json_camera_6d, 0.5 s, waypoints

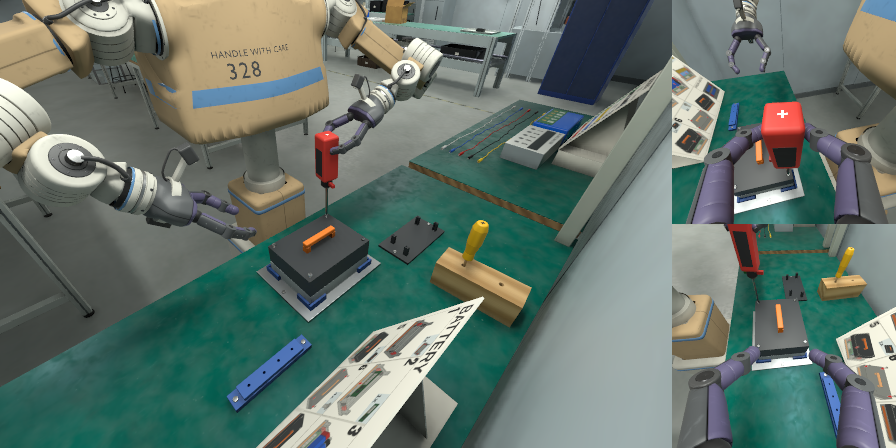R -169 -7 522, 60 22 77, 59 51 -62, 57, tips 0 -36 146, 0 37 147. L -16 -177 673, -74 67 -12, -57 -51 64, 35, tips 0 26 145, 0 -25 146. Base. Camera 578, 2 -78 -63
{"right": {"position": [-0.169, -0.007, 0.522], "rotation": [0.531, -0.828, -0.179, 0.595, 0.515, -0.617], "gripper": 0.057, "thumb": [0.000, -0.036, 0.146], "index": [0.000, 0.037, 0.147]}, "left": {"position": [-0.016, -0.177, 0.673], "rotation": [-0.369, -0.540, -0.757, -0.567, -0.515, 0.643], "gripper": 0.035, "thumb": [0.000, 0.026, 0.145], "index": [0.000, -0.025, 0.146]}, "base": [0.000, 0.000, 0.000]}

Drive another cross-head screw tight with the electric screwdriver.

{"right": {"position": [-0.169, -0.007, 0.522], "rotation": [0.531, -0.828, -0.179, 0.595, 0.515, -0.617], "gripper": 0.057, "thumb": [0.000, -0.037, 0.146], "index": [0.000, 0.037, 0.147]}, "left": {"position": [-0.015, -0.173, 0.677], "rotation": [-0.374, -0.533, -0.759, -0.566, -0.517, 0.642], "gripper": 0.020, "thumb": [0.000, -0.004, 0.133], "index": [0.000, 0.017, 0.124]}, "base": [0.000, 0.000, 0.000]}
